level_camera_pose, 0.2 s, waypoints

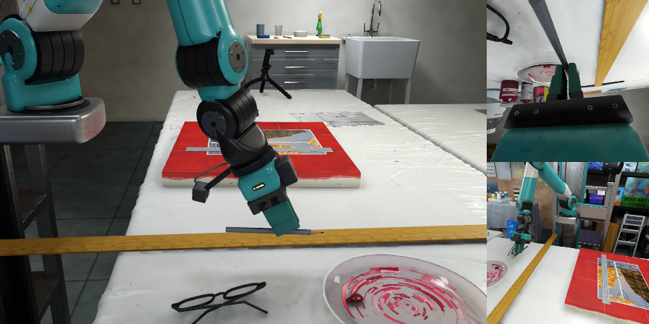R 65 307 601, 46 89 -3, 6 0 100, 7. Camera 389, 0 33 94, 100 -1 0
R516577400546589497506500600007

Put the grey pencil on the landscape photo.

R516574410546589497506500600000
